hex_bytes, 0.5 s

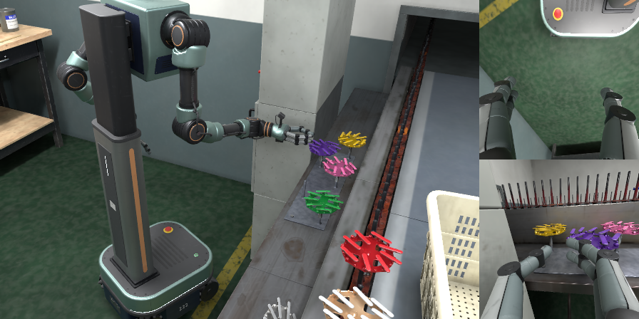R 293 798 1511, 95 -1 -30, -30 0 -95, 22, tips 0 -20 146, 12 19 147, -12 19 147. L -480 1095 1822, 3 99 12, -77 10 -63, 126, tips 0 75 146, 12 -74 147, -12 -74 147. Base. Camera 1714, 1 52 86, 100 -3 0

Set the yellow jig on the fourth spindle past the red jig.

68180183C800800800D31800800800800800800800800800800800800800800800000800800800800800800800800800800800800
